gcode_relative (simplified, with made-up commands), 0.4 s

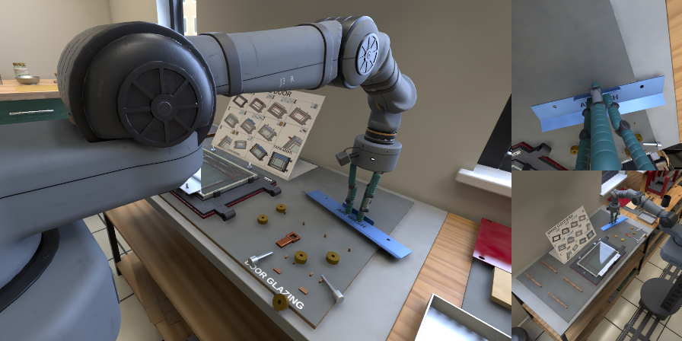R 723 -61 26, 0 0 -100, 26 -97 0, 27. Base. Camera 125 -231 385, 67 61 -43, 69 -72 7

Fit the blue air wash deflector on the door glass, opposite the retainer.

G91 G1 X0.2 Y-0.8 Z0.3 A0.0 B0.0 C0.0 S0.0
